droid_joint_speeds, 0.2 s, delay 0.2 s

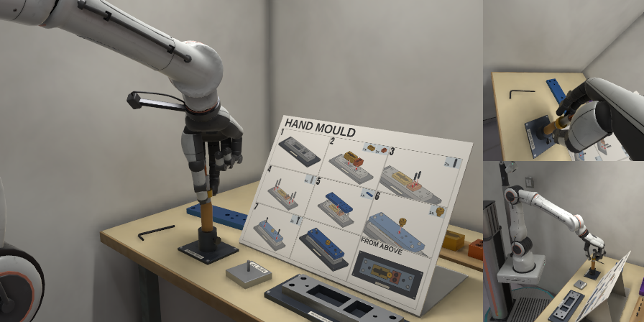R joints 17 -7 121 19 44 -63, 555 -59 139, 0 -1 -100, 97 26 0, 29, tips 21 41 177, 34 92 178, 9 92 178, -14 57 94, -30 55 85. Torso joints 321. Base. Camera -320 -501 466, 89 37 -26, 37 -93 -2

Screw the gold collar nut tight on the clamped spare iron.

[0.18, 0.45, -0.49, -0.10, 1.11, -1.73, 0.79, 0.000, 0.000, 0.000, 0.000, 0.000, 0.000, 0.000, 0.000, 0.000, 0.000, 0.000, 0.000, 0.000, 0.000, 0.000, 0.000, 0.000, 0.000, 0.00]
